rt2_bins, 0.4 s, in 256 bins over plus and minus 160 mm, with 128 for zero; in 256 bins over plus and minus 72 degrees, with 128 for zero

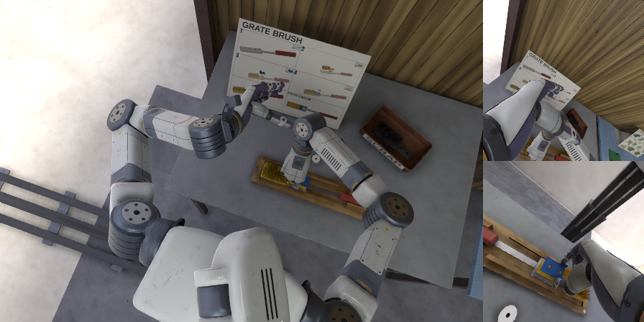R 429 -55 74, 1 -4 -100, -99 -12 0, 19, tips 15 23 124, 15 69 125, 7 45 63, -10 43 56, -22 42 51. L 477 63 451, 44 -83 -35, -80 -54 27, 96, tips 15 12 123, 21 -106 124, 4 -106 125, -13 -107 122, -28 -104 102. Base. Camera 104 0 1300, 23 10 -97, 44 -90 1

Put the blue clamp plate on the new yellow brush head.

0 128 128 126 128 128 128 247 128 128 128 128 128 128 128 128 128 128 128 128 128 128 128 128 128 128 128 128 128 0 128 128 128 128 128 128 128 128 128 128 128 128 128 128 128 128 128 128
